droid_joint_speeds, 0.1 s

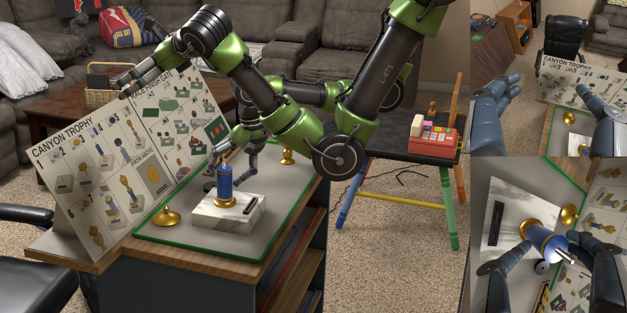R joints -34 18 84 2 -110 7, 538 88 926, 45 25 -86, 76 39 52, 54, tips 0 -36 146, 12 35 147, -12 35 146. L joints 20 17 123 48 -90 82, 648 320 1229, 81 14 -57, 17 -98 0, 87, tips 0 53 146, 12 -51 147, -12 -52 147. Torso joints 726. Base. Camera -16 1388 1614, 34 -84 -41, -93 -37 -1

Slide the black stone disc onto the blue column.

[0.19, 0.16, -0.21, -0.37, 0.20, -2.35, 0.57, 0.000, 0.000, 0.000, 0.000, 0.000, 0.000, 0.000, 0.000, 0.000, 0.00, 0.00, 0.00, 0.00, 0.00, 0.00, 0.31, 0.000, 0.000, 0.000, 0.000, 0.000, 0.000, 0.000, 0.000, 0.000, 0.000, 0.000, 0.000, 0.00]
